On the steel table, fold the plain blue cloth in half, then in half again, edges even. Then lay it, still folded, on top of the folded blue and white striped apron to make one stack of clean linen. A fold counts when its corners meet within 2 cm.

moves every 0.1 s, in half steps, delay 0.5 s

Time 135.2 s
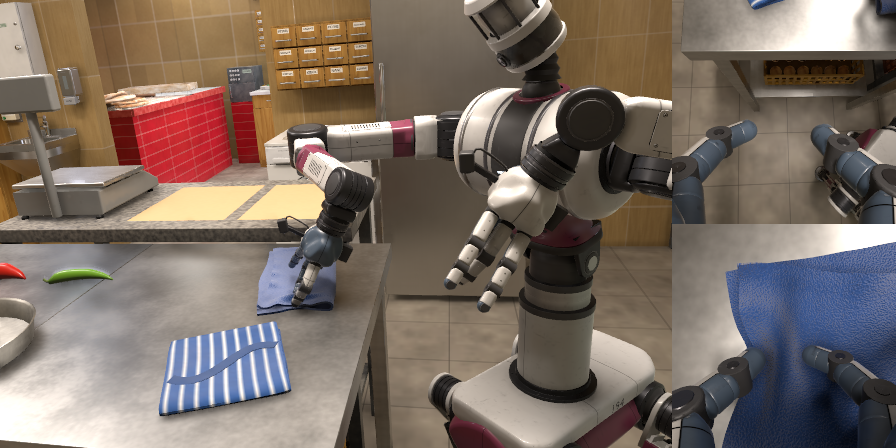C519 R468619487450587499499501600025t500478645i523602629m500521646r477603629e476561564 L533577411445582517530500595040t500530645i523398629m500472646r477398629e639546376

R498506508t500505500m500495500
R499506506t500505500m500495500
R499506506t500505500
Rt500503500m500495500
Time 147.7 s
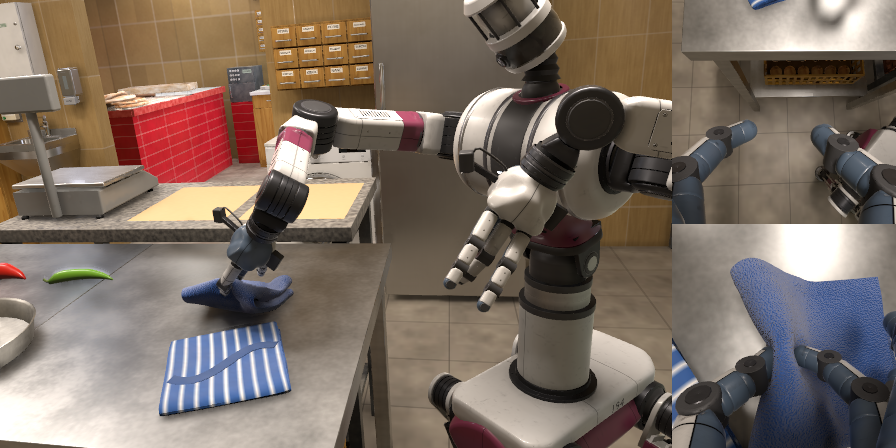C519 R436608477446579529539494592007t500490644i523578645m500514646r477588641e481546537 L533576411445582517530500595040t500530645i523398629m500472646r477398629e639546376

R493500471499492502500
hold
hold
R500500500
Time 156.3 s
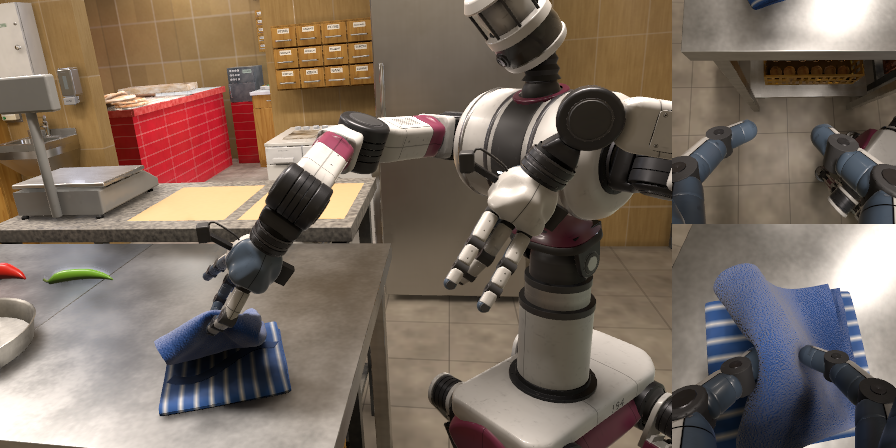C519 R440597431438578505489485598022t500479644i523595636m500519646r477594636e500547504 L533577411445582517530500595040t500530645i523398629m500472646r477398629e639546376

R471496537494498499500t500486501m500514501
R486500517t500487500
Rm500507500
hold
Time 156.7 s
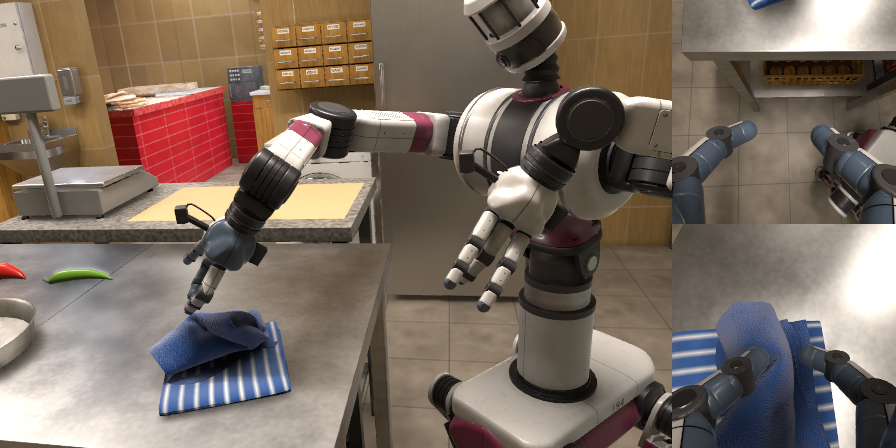C519 R430595443438579497485492599023t500479644i523599633m500519646r477598633e490545518 L533576411445582518530500595040t500530645i523398629m500472646r477398629e639546376

hold
R500500500
R500492500
R500482500
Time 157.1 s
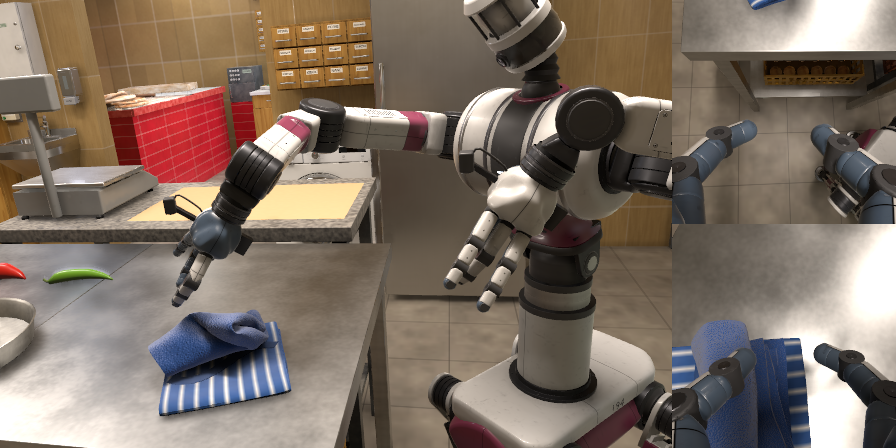C519 R424594449439579493484496599046t500468645i523602629m500531647r477602630e485544529 L533576411445582517530500595040t500530645i523398629m500472646r477398629e639546376

R501466498
R503450495
R511450479
R525464457
R538482438
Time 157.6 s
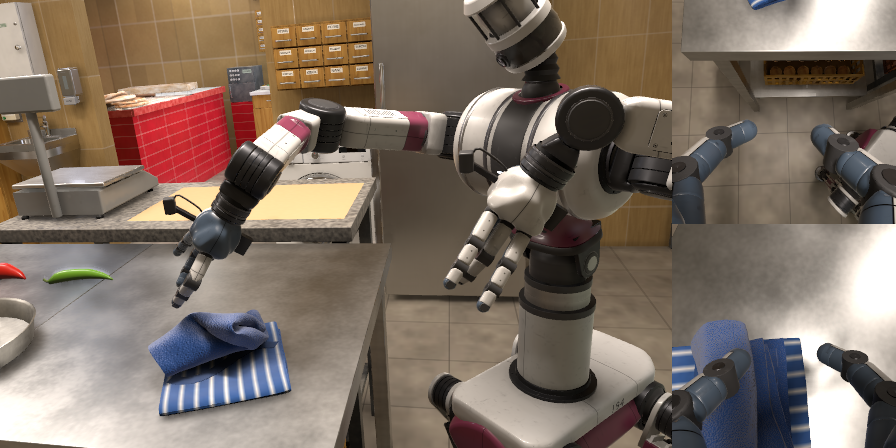C519 R424593449439579494484495599050t500465645i523603629m500533647r477602630e485543529 L533577411445582517530500595040t500530645i523398629m500472646r477398629e639546376

R544492426
R547498421
R550498420
R544498431
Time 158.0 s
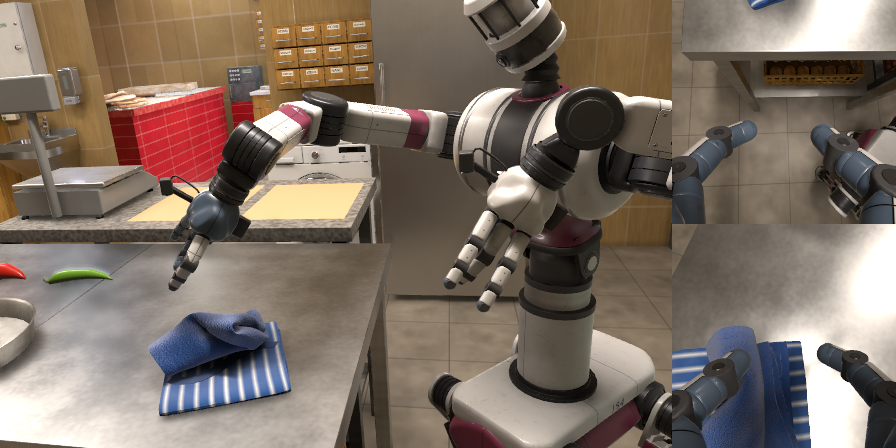C519 R426584446439579493484496599050t500465645i523603629m500533647r477602630e488539524 L533576411445582517530500595040t500530645i523398629m500472646r477398629e639546376

R533498447
R519500469
R508500486
hold
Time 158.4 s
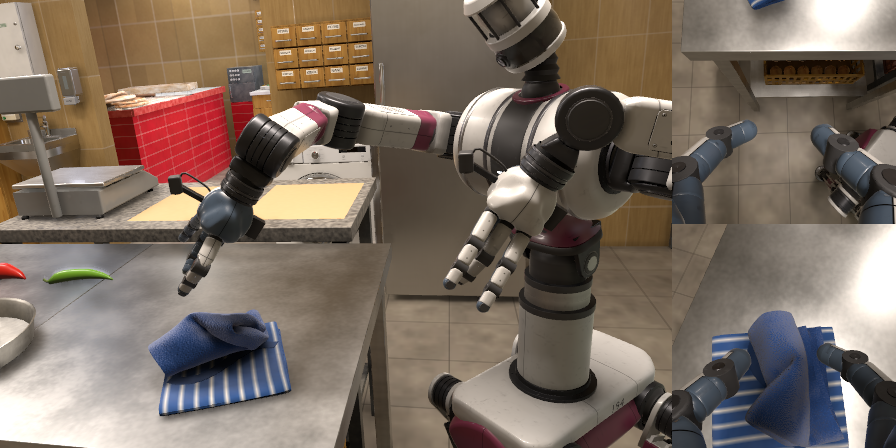C519 R434582433439579494484495599050t500465645i523603629m500533647r477602630e495540512 L533577411445582517530500595040t500530645i523398629m500472646r477398629e639546376

hold
R500500500
R502500501503500499500
R506508506504502500500
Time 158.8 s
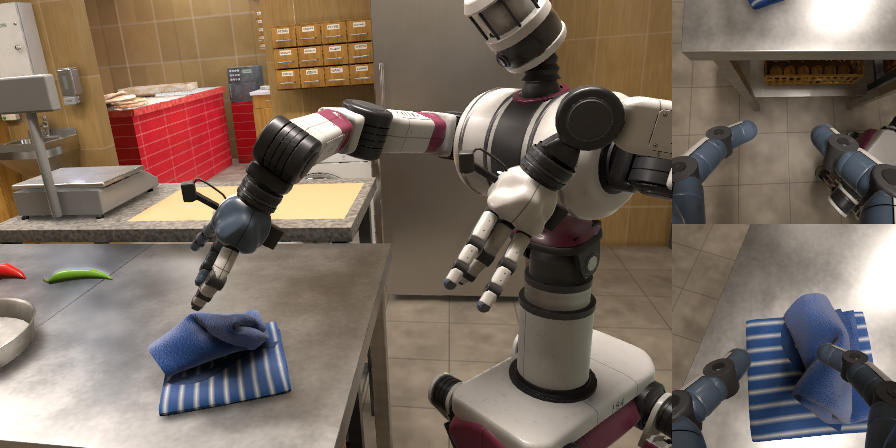C519 R441582422439579494484495599050t500465645i523603629m500533647r477602630e506543499 L533577411445582517530500595040t500530645i523398629m500472646r477398629e639546376

R514518512508504502500
R523532521514508503500
R530542530520510501500
R529546527518510501500
R522544523513508500500
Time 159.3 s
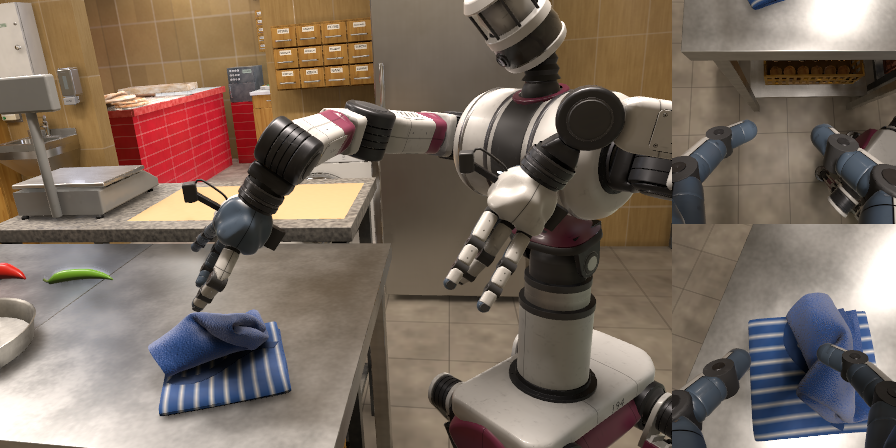C519 R441582422439579494484495599050t500465645i523603629m500533647r477602629e507544498 L533576411445582517530500595040t500530645i523398629m500472646r477398629e639546376

R512542516
R504540509503502499500
R500538504
R500536504
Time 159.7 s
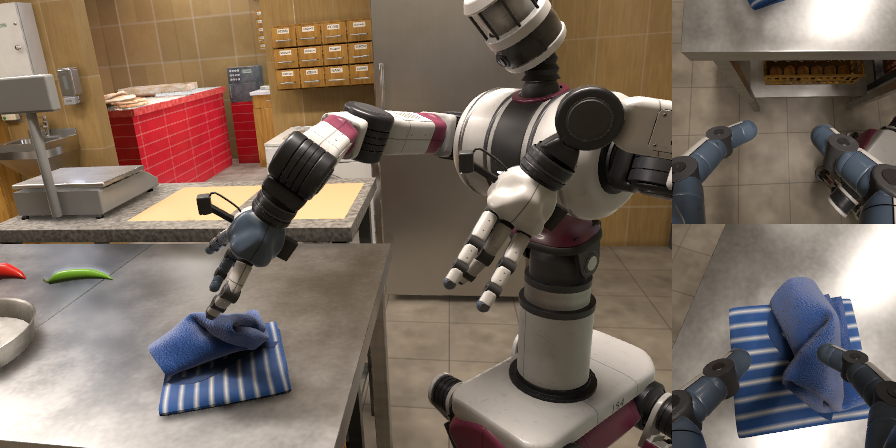C519 R446589426438578506489484598050t500465645i523603629m500533647r477602629e505545499 L533577411445582517530500595040t500530645i523398629m500472646r477398629e639546376

R500528504
R500518504
R499510502
R500504500
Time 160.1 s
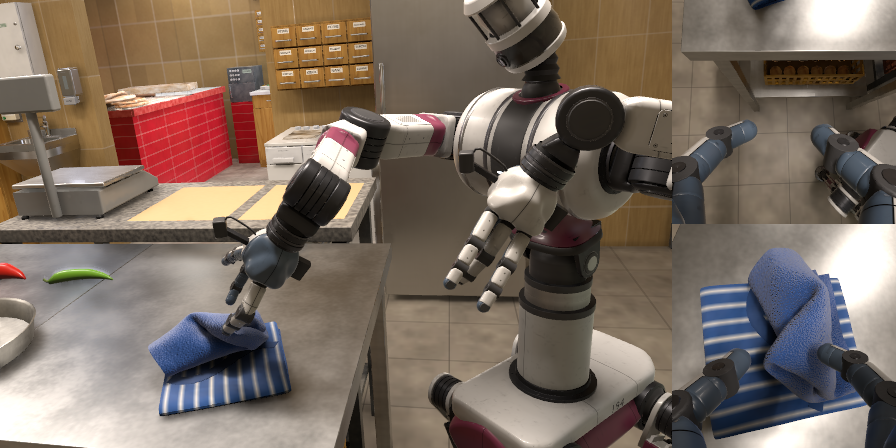C519 R449597429438577511492480598050t500465645i523603629m500533647r477602629e504548500 L533576411445582517530500595040t500530645i523398629m500472646r477398629e639546376

hold
hold
hold
R497502501504500502500t500505500m500495500
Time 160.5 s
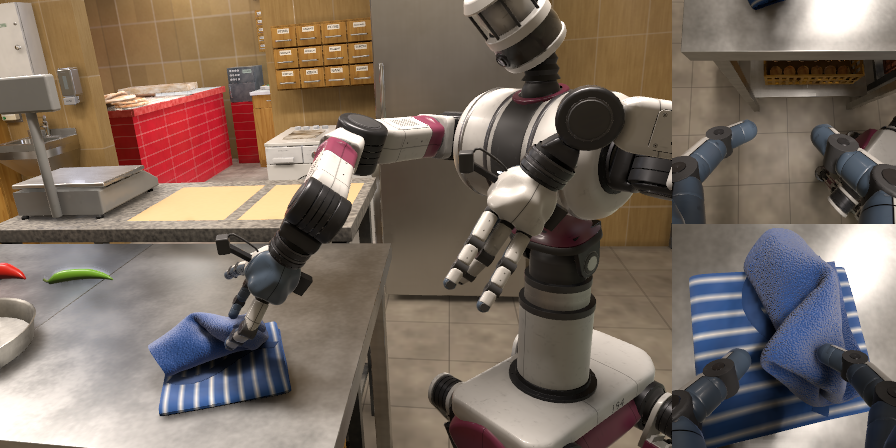C519 R448603430438577511492480598050t500465645i523603629m500533647r477602629e503550501 L533576411445582517530500595040t500530645i523398629m500472646r477398629e639546376

R493504501506500501500
R493506501506500501500m500495500
R493504501504500500500t500505500m500495500
R496502500504500500500t500505500m500495500
Rt500505500m500495500
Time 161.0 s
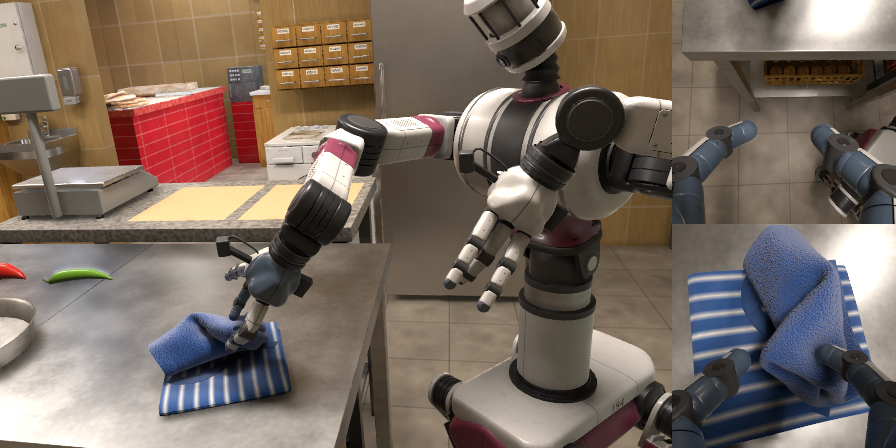C519 R448603430438577512492479598050t500465645i523603629m500533647r477602629e503550501 L533576411445582517530500595040t500530645i523398629m500472646r477398629e639546376

R500502500t500505500m500495500
Rt500505500m500495500
Rt500505500m500495500
Rt500505500m500495500
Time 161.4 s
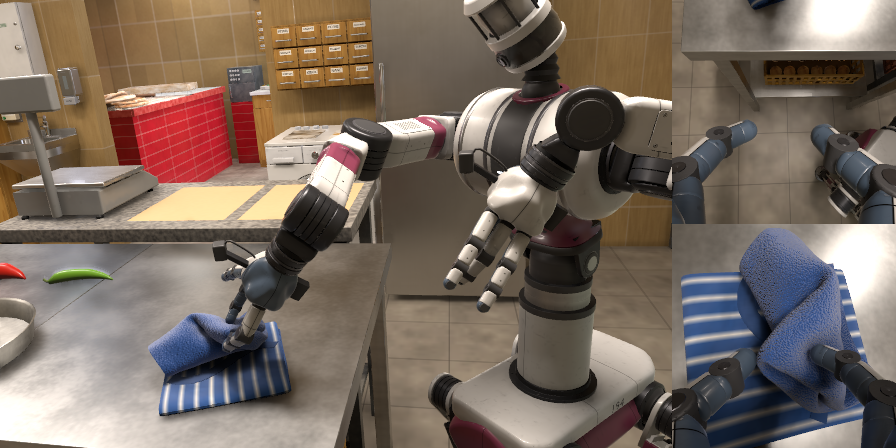C519 R447604430437577515493475597039t500471645i523603629m500527647r477602629e505552498 L533577411445582517530500595040t500530645i523398629m500472646r477398629e639546376

Rt500505500m500494500
Rt500505500m500494500
Rt500505500m500494500
Rt500505500m500494499
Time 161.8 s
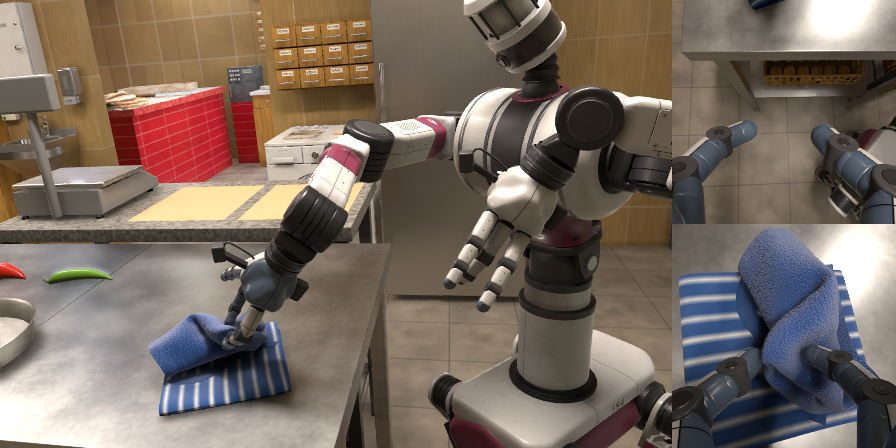C519 R447604431437576515493474596026t500477645i523603629m500521647r477602629e506553498 L533576411445582517530500595040t500530645i523398629m500472646r477398629e639546376

Rt500505500m500494499
Rt500505500m500494499
Rt500505500m500494500
Rt500505500m500493499
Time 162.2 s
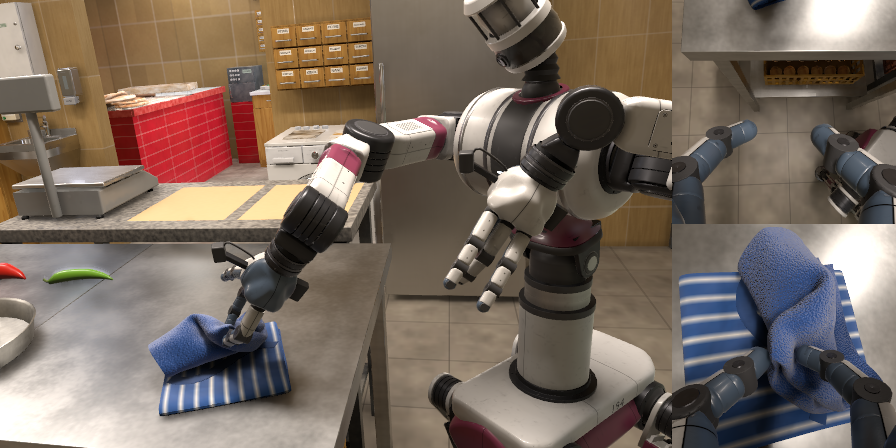C519 R447604430437576515493474596017t500481645i523603629m500516647r477602629e506553498 L533576411445582517530500595040t500530645i523398629m500472646r477398629e639546376

Rt500506500m500492499
Rt500503499m500494498
Rt500510496i500498502m500485493r500499501
Rt500516493i500496504m500475488r500496504
Rt500519491i500494505m500471484r500492506
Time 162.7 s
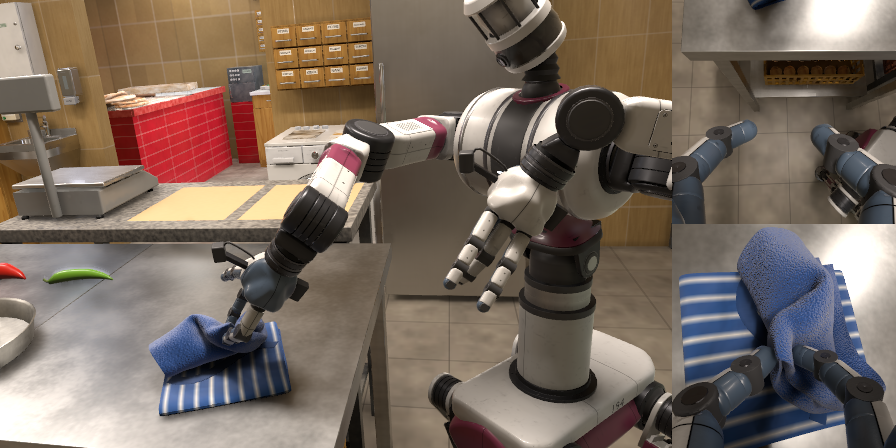C519 R447604430437576515493474596009t500486646i523603629m500512649r477602629e506553498 L533577411445582517530500595040t500530645i523398629m500472646r477398629e639546376

Ri500494505r500493506
R505500498i500494505m500472485r500494505
R510500494i500494505r500493505
R519502490i500493505r500494504
R525504488i500493505
R527506487r500496503
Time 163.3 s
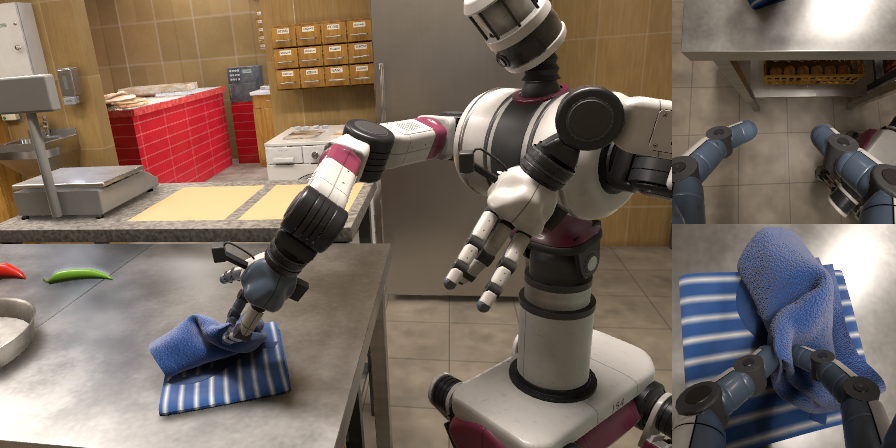C519 R447604430437576515493474596005t500487646i523597633m500510648r477596635e506553498 L533576411445582517530500595040t500530645i523398629m500472646r477398629e639546376

R529506488i500496503r500495503
R529510488i500498501r500497502
R528512490i500500499r500500499
R523510492r500499500
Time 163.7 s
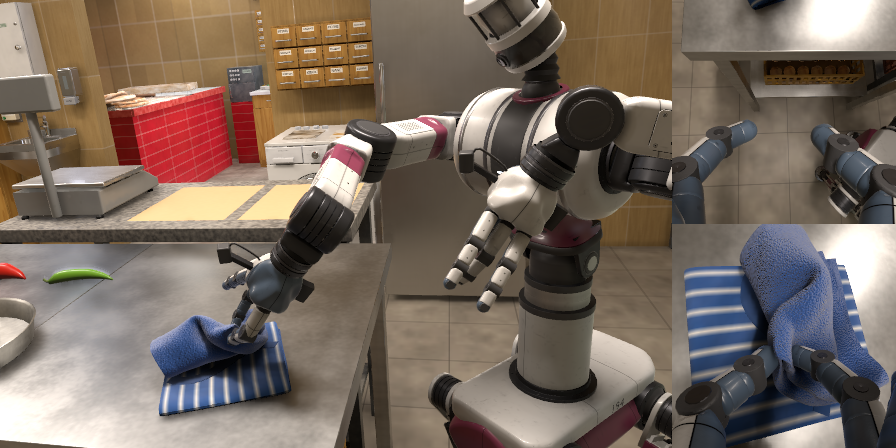C519 R450605429437576515493474596005t500487646i523591639m500510648r477589640e506553497 L533577411445582517530500595040t500530645i523398629m500472646r477398629e639546376

R516506495
R508504498r500495502
Rr500495502
Rr500495502
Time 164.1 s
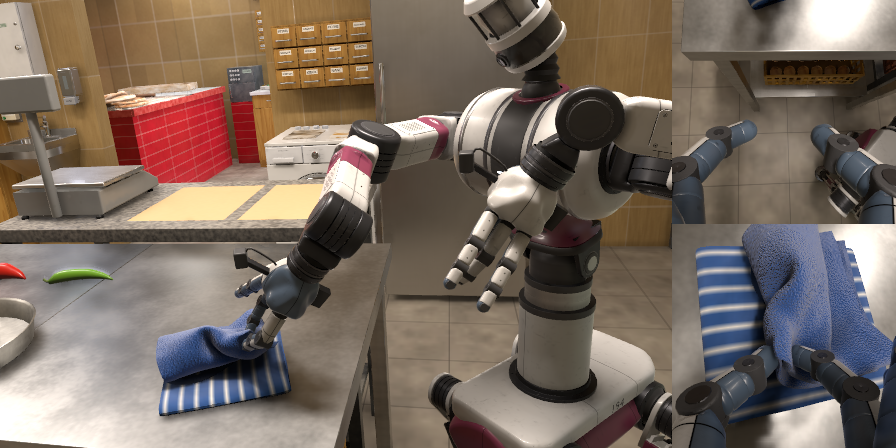C519 R456606427437576515492475596005t500487646i523586642m500510648r477585642e508553495 L533576411445582517530500595040t500530645i523398629m500472646r477398629e639546376

Rr500496502
hold
hold
hold
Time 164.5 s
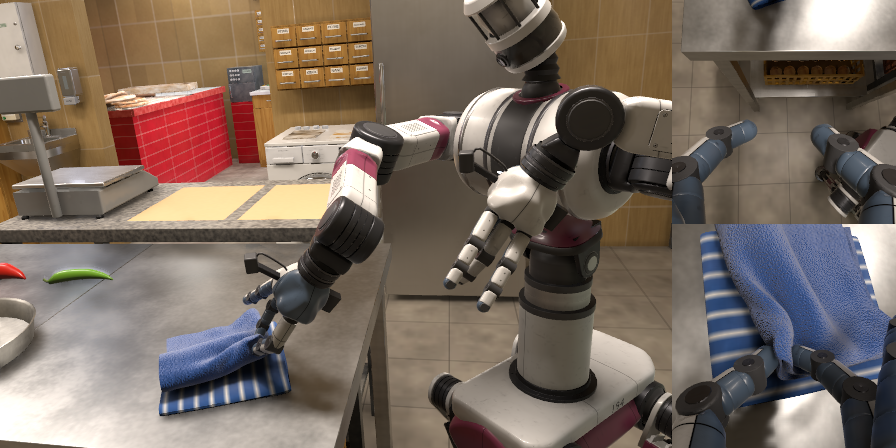C519 R459608426437576515493474596005t500487646i523583643m500510648r477582643e509554494 L533576411445582517530500595040t500530645i523398629m500472646r477398629e639546376

R503504499
R504506497
R506508497
R506508497e501514498
Re498520499
hold
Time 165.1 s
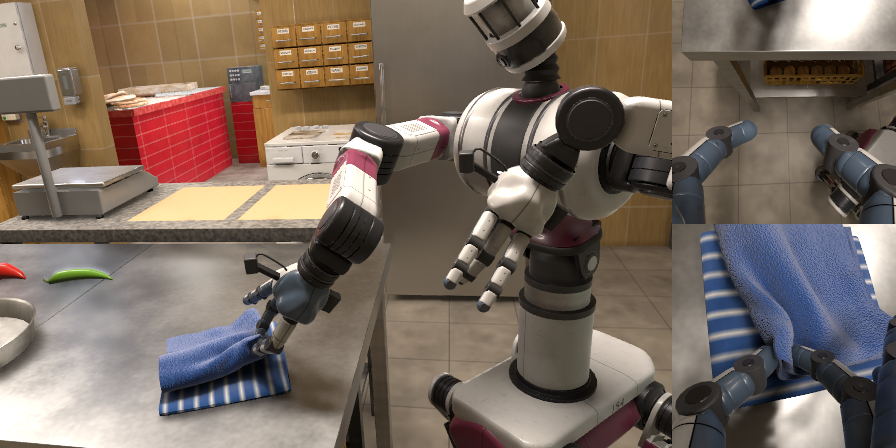C519 R458608426437576515492474596005t500487646i523583643m500510648r477578645e509554494 L533577411445582517530500595040t500530645i523398629m500472646r477398629e639546376

Re496516503
R502500496497500501500t500510494i500507496m500482490r500506497
R503502495496500500500t500493498i500515490m500503497r500516491
R502500492496500500500t500480499i500518487m500520499r500517490
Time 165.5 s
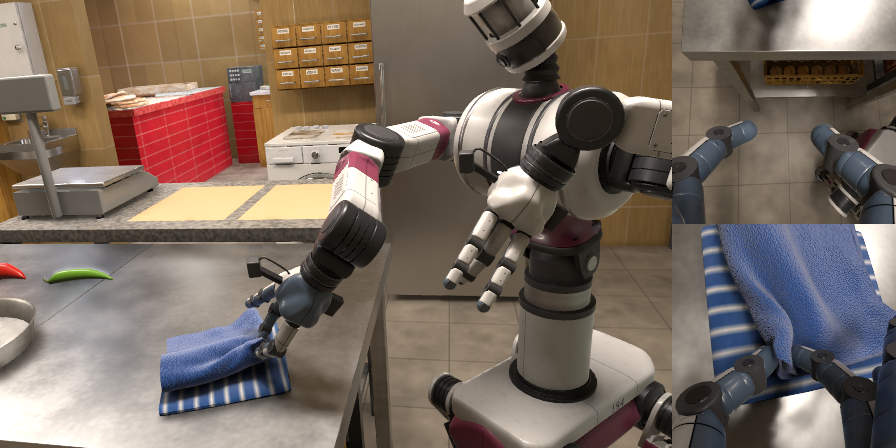C519 R460609425437576515492474596005t500487646i523583643m500510648r477577645e510555494 L533576411445582517530500595040t500530645i523398629m500472646r477398629e639546376

R502500492496500500500t500478500i500515488m500523500r500513491
R505500491496498500500t500480500m500522500r500512491
R505500491496498500500t500491500i500504496m500510500
R502498492496498500500t500497500i500504496m500503500
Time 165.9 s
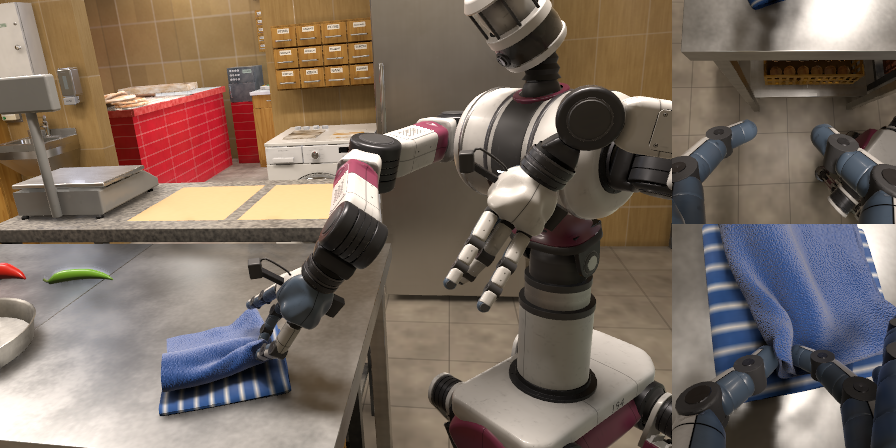C519 R460609425438577515493475597006t500487646i523584643m500510648r477578645e509558494 L533577411445582517530500595040t500530645i523398629m500472646r477398629e639546376

R502500492494498499500i500503498m500499500r500503498
R502500492i500502498
R504500493496500500500i500504496
R505500491496498500500i500502498
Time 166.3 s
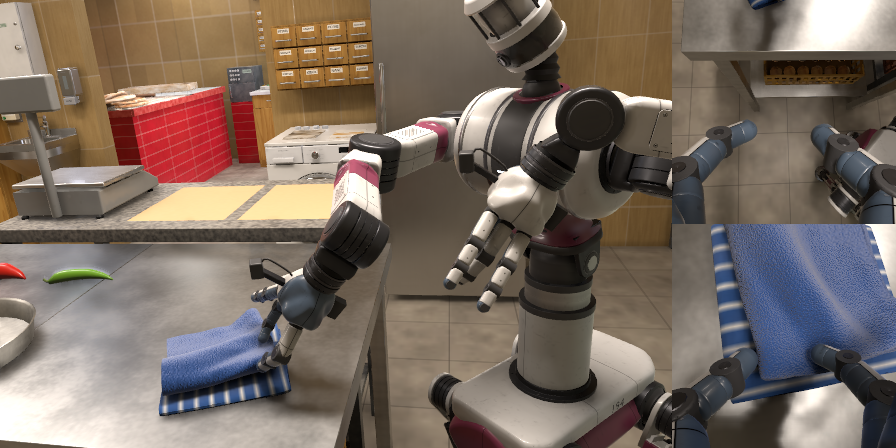C519 R461609423438577512492479597049t500466645i523599632m500533647r477598632e509558494 L533577411445582517530500595040t500530645i523398629m500472646r477398629e639546376

R503500490494498499500i500502498
R502500492494498499500
R504498493496500500500
R503490495
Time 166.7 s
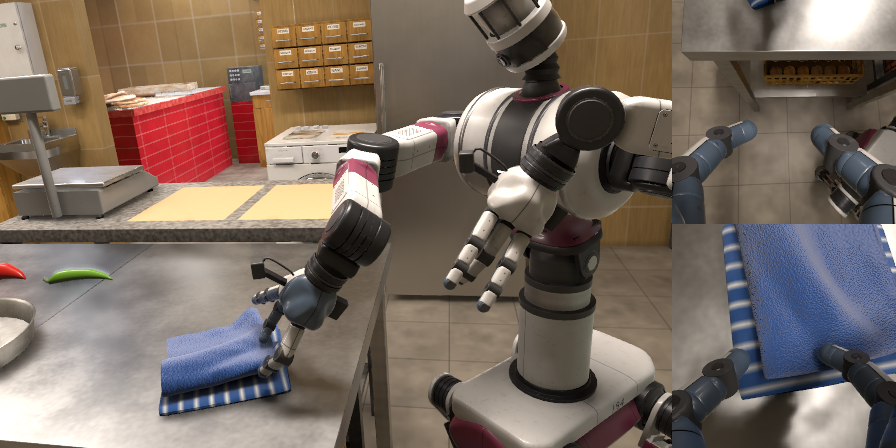C519 R461609421438578509491482598051t500465645i523600631m500534647r477603629e509558495 L533576411445582517530500595040t500530645i523398629m500472646r477398629e639546376

R502478496
R501464498
R499454497
R500450496
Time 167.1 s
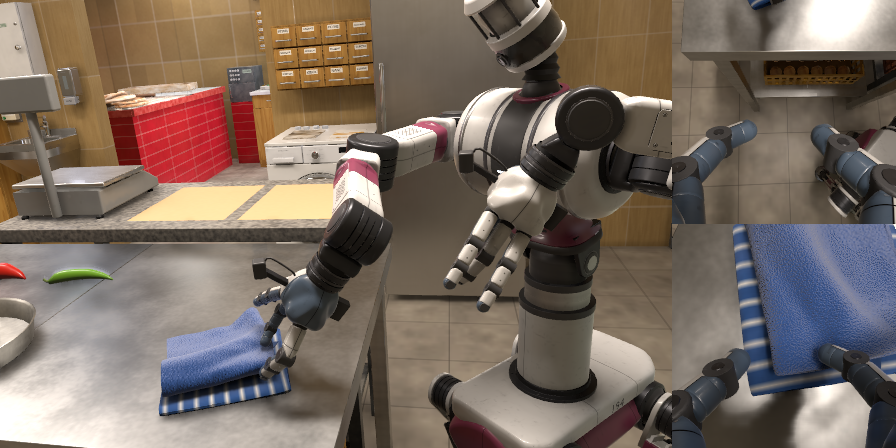C519 R462609419438578505490485598051t500465645i523602629m500533647r477603629e508558495 L533576411445582517530500595040t500530645i523398629m500472646r477398629e639546376

R500450496
R501458498
R500468500
R501484498
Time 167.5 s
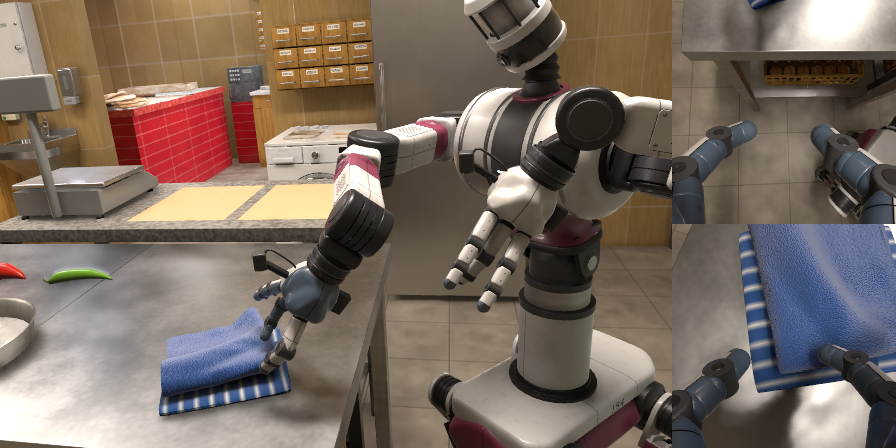C519 R462605419438578504490486599051t500465645i523603629m500533647r477603629e509556495 L533577411445582517530500595040t500530645i523398629m500472646r477398629e639546376

R501494498
hold
hold
R485502510498498499500t500503500m500497500
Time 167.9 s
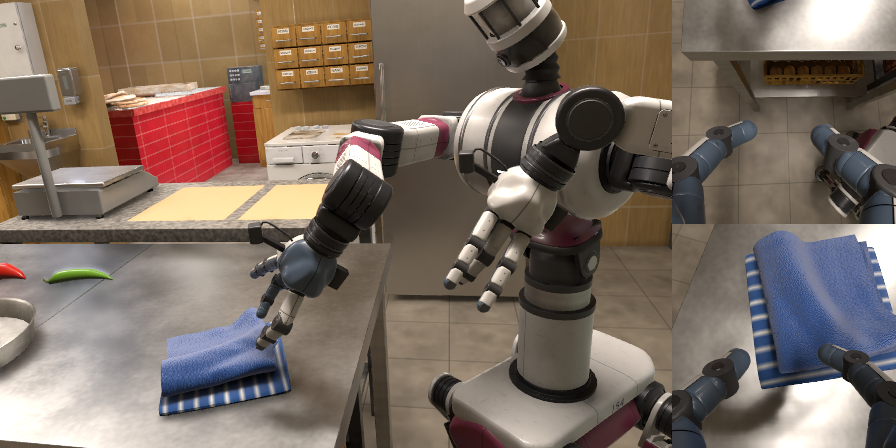C519 R462595418438578505490486599051t500465645i523603629m500533647r477603629e510551494 L533576411445582517530500595040t500530645i523398629m500472646r477398629e639546376

R470506522496498500500t500505500m500495500
R450510539494498499500m500495500
R434514551494498499500t500505500m500495500
R426514558494496499500t500502500
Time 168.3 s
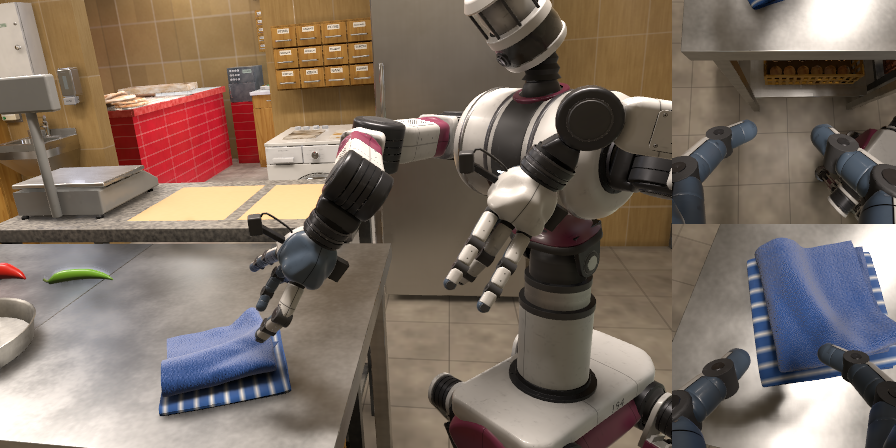C519 R462593418438578505490486599051t500465645i523603629m500533647r477603629e511550494 L533577411445582517530500595040t500530645i523398629m500472646r477398629e639546376

R425516559492496498500t500507498i500497503m500489497r500498502
R425516559492496498500t500502499i500500501m500497499r500499500
R425516559492496498500t500508498i500497503m500490497r500498502e451516569
R426514558492498498500t500500501i500501499m500504502r500501499e458518566
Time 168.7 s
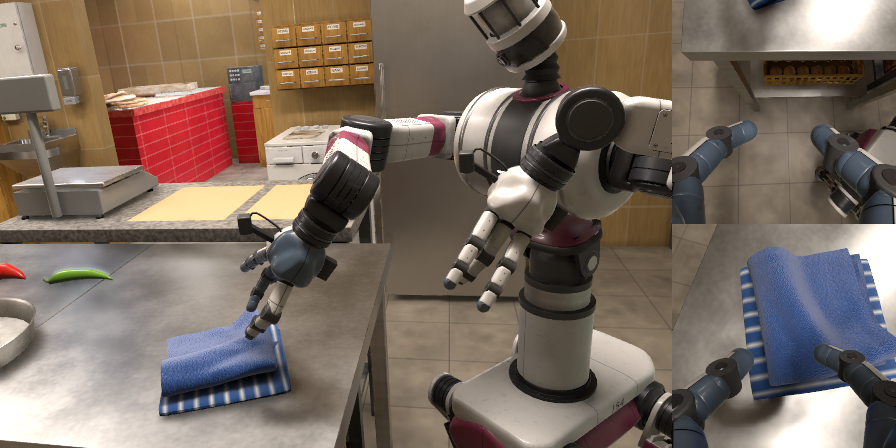C519 R455594423438578501489489599043t500469645i523603629m500529647r477603629e501549503 L533577411445582517530500595040t500530645i523398629m500472646r477398629e639546376

R427514556494498499500t500499501r500503497
R442510544494498499500m500506502
R461506531496498500500i500503497
R483504516r500503497
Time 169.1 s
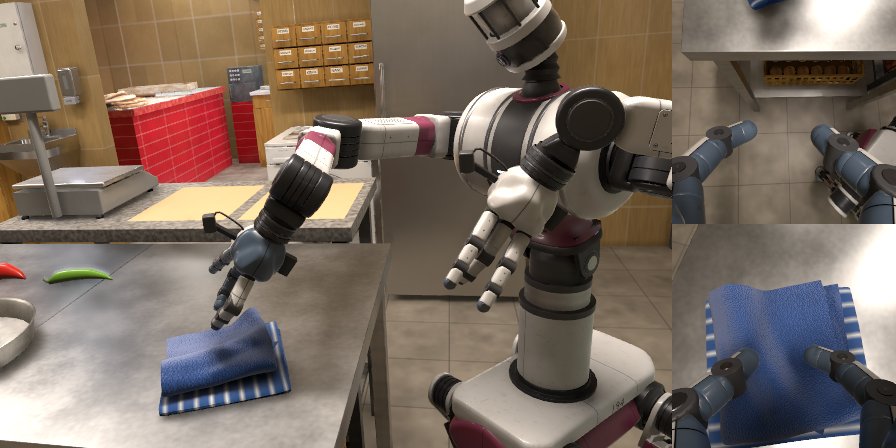C519 R441597434439579496486494599032t500473644i523602630m500522645r477602630e491550514 L533576411445582517530500595040t500530645i523398629m500472646r477398629e639546376

hold
R498502499
hold
hold
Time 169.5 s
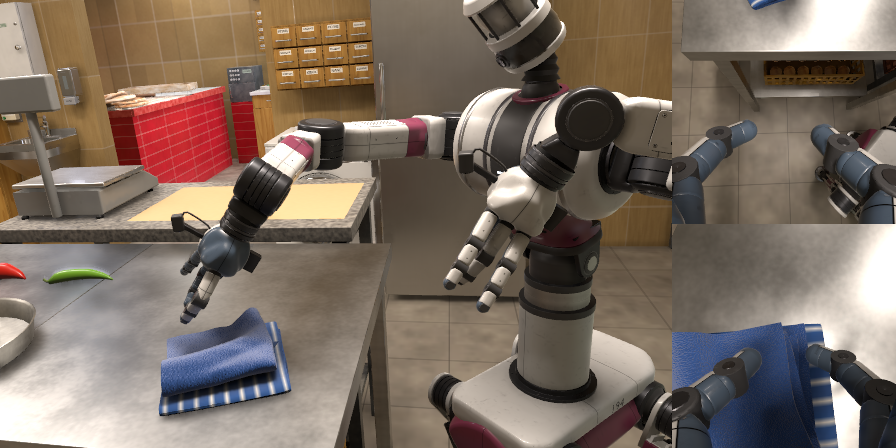C519 R427600445440579491484499599034t500473645i523600631m500525647r477600631e484553527 L533577411445582517530500595040t500530645i523398629m500472646r477398629e639546376

R498508495499500497500
R494516490
R491526484498500495500
R489532478497500494500
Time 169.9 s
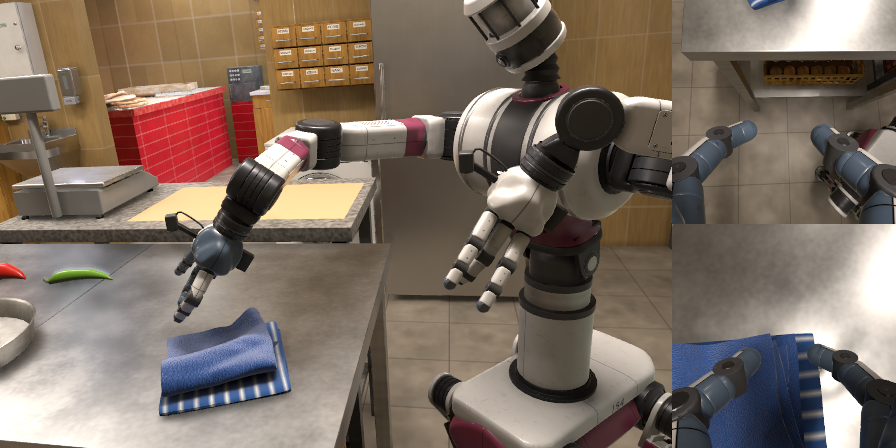C519 R424601447439579490484500599035t500473645i523600631m500526647r477600632e483553529 L533577411445582517530500595040t500530645i523398629m500472646r477398629e639546376

R492530482497500494500
R497528489
R497524496498500499500
R498524499
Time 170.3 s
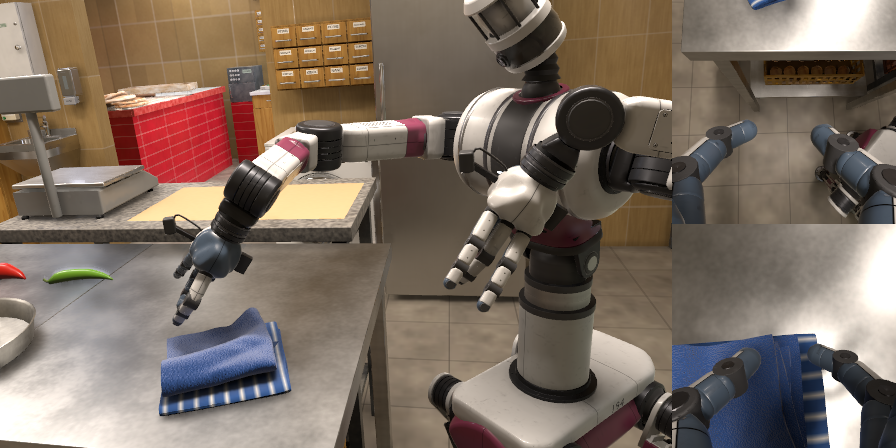C519 R424602446441580490484500599035t500473645i523600631m500526647r477600632e484554527 L533576411445582517530500595040t500530645i523398629m500472646r477398629e639546376

R500520500
R500516500
hold
hold
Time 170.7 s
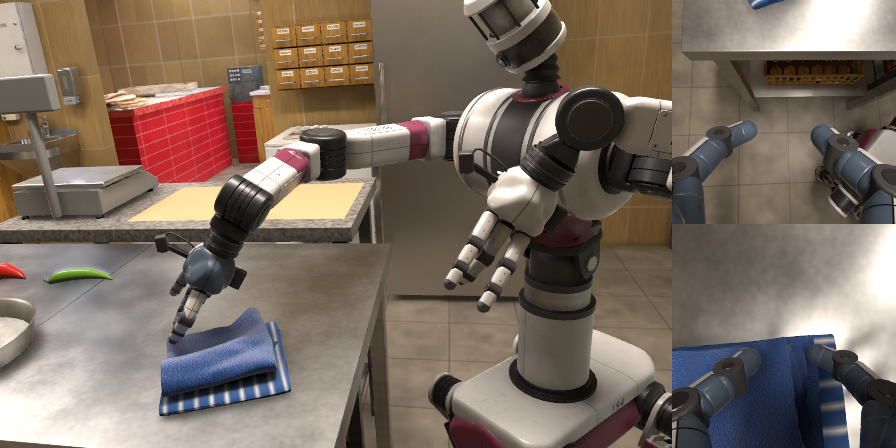C519 R422608443444582489484503599035t500473645i523600631m500526647r477600632e486558522 L533577411445582517530500595040t500530645i523398629m500472646r477398629e639546376

hold
R502502496503500499500t500504500i500502498m500495500r500503498
R501500494506500501500
R502498492507500504500t500504500m500495500
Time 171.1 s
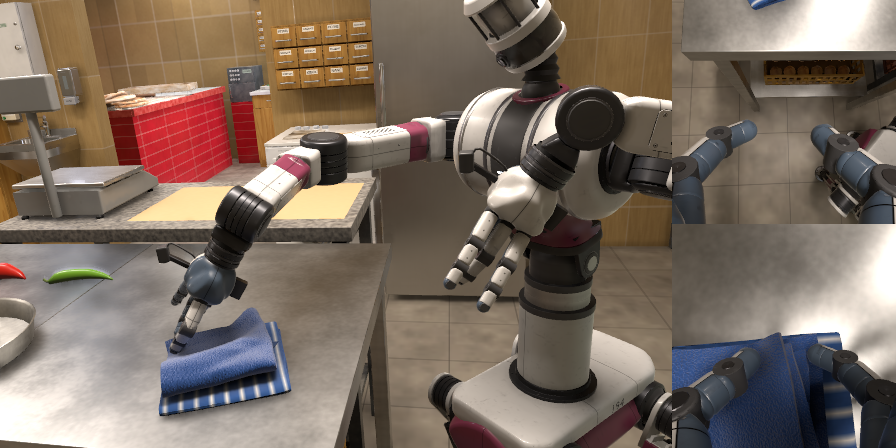C519 R422612442444582488484503599035t500473645i523600631m500526647r477600632e486560522 L533576411445582517530500595040t500530645i523398629m500472646r477398629e639546376

R502498492511500506500t500504500m500495500
R500500491518498509500t500504500m500495500
R502500488526498514500t500504501m500495500
R502498488531500514500t500504501m500495500
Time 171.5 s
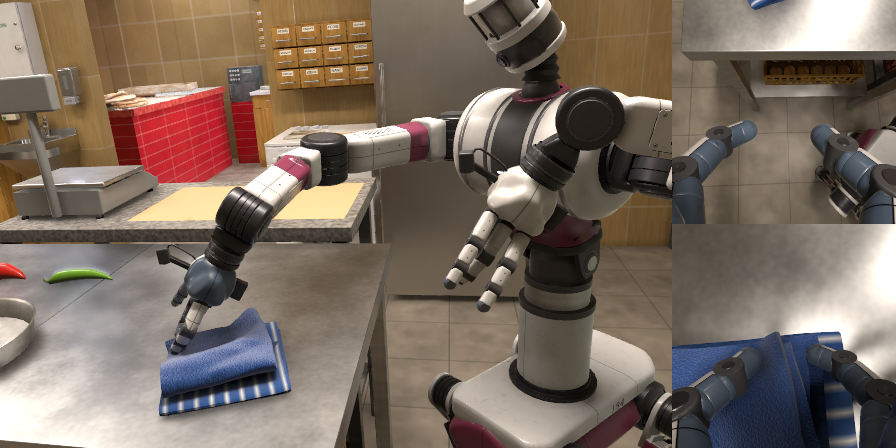C519 R422613442444582489484502599032t500474645i523600632m500524647r477601631e486560522 L533577411445582517530500595040t500530645i523398629m500472646r477398629e639546376

R502498488533500515500t500504501m500495500
R502500488529498513500t500505500m500494500
R503502490524498511500t500505500m500494500
R502502496t500505500m500494500e564522444
